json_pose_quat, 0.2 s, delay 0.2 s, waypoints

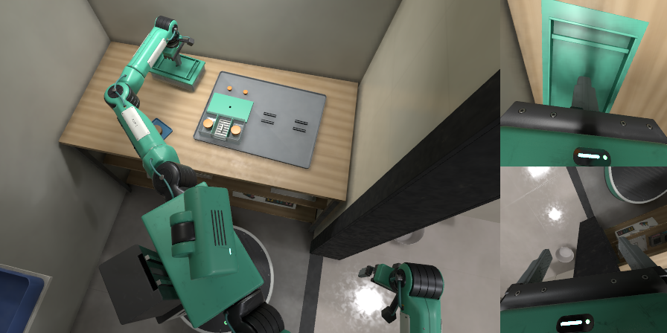R 433 -334 1093, 0 0 -100, -53 85 0, 110. L 336 878 896, 1 0 -100, -80 -61 -1, 0. Base. Camera 111 -166 2014, 19 34 -92, 85 -52 -1
{"right": {"position": [0.433, -0.334, 1.093], "rotation": [0.002, 0.278, -0.961, 0.000], "gripper": 0.110}, "left": {"position": [0.336, 0.878, 0.896], "rotation": [0.003, -0.896, 0.444, -0.005], "gripper": 0.000}, "base": [0.000, 0.000, 0.000]}

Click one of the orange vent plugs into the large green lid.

{"right": {"position": [0.434, -0.335, 1.092], "rotation": [0.002, 0.271, -0.963, -0.001]}, "left": {"position": [0.416, 0.775, 0.909], "rotation": [-0.002, -0.894, 0.447, -0.005], "gripper": 0.030}, "base": [0.000, 0.000, 0.001]}
